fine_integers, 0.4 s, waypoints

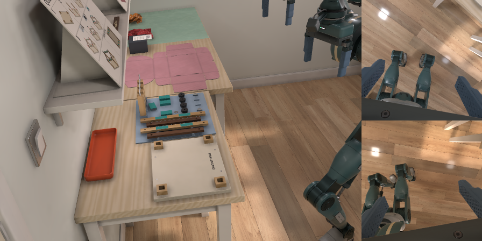R 296 -357 422, 0 0 -100, 0 -100 0, 110. L 416 -23 398, 0 0 -100, 0 -100 0, 110. Base. Camera 1162 610 840, -36 -76 -55, -88 47 -8
29601,-35729,42157,31410,5,-2,11000,41569,-2322,39769,31402,5,8,11000,0,0,0

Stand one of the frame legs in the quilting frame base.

29612,-35728,42190,31412,6,-2,11000,41583,-2326,39835,31405,-1,13,11000,1159,-994,105
